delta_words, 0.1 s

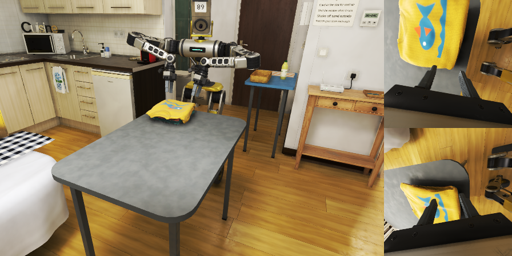R -147 422 1538, -5 94 -33, 33 33 89, 54. L 30 422 1461, -30 93 -22, 44 34 83, 54. Base. Camera 545, 1 41 91, 100 -2 0

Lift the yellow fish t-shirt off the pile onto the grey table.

R right 4 down 13 near 1 tipnear 2 cw 4 L left 3 down 14 away 1 ccw 5 tipleft 2 B500500500
